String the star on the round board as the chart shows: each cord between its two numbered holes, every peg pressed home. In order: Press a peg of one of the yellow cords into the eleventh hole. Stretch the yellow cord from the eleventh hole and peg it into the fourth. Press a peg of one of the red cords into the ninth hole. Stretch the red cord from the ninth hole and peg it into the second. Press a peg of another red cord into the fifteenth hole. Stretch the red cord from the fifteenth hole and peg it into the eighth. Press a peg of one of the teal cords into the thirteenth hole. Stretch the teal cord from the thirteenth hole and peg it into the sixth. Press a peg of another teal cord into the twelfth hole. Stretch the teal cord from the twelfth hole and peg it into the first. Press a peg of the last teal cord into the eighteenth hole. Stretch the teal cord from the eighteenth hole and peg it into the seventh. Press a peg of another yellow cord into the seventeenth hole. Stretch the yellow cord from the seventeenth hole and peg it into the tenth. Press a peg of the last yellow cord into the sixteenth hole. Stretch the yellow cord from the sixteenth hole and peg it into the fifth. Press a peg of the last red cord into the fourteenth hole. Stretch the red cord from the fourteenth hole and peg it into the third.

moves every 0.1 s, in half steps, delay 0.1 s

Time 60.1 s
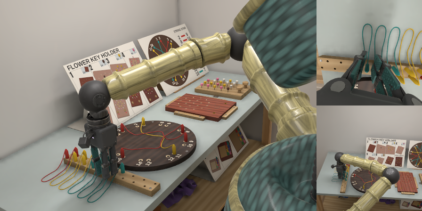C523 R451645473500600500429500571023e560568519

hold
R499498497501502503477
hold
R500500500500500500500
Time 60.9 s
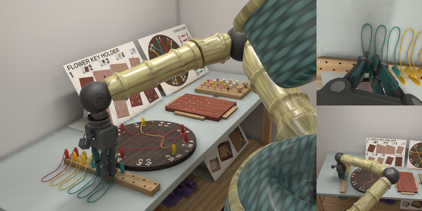C523 R451645473500600500430500571011e561568520

R500464500
R501442498
R506428502e514478493
R528434519e540490501
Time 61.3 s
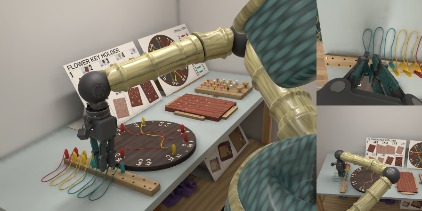C523 R452634473499600500430499571011e563563518

R555450537e569502508
R575480550e588518513
R580504554e592530514
R575518550e586536512
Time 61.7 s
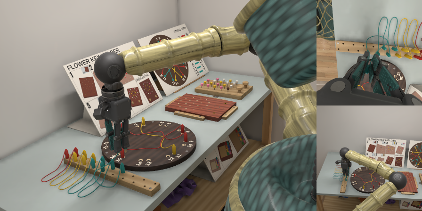C523 R466629484499600500430499571011e581567521

R566518545e574534509
R546512531
R529508517
R514504507
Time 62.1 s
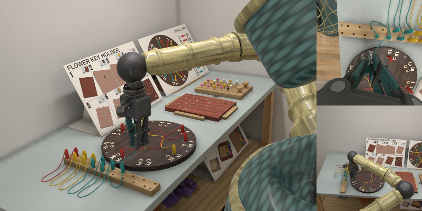C523 R477631491499600500430499571011e593573522

R505502503
R502500501
hold
hold
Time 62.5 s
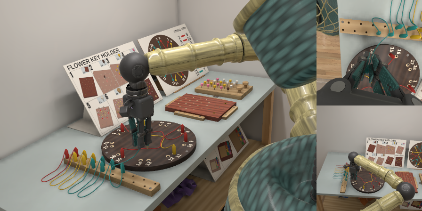C523 R478632492500600500430500571011e594573522

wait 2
R499516497
R498532496
R498538499
R498538499
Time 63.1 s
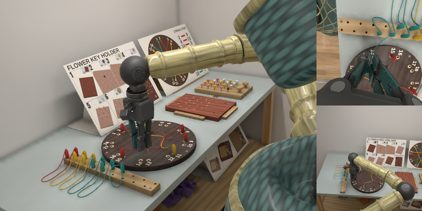C523 R478635491500600500430500571011e594574522

R499530497500500500500e497516505
R501522498
R500520500
R500520500
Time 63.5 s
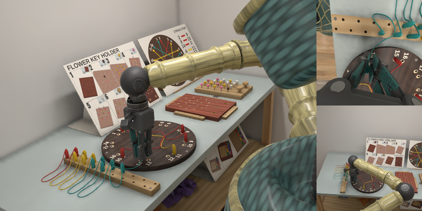C523 R478643491500600500430500571011e593577523

R498520499
R500522500
R500520500
R500520500
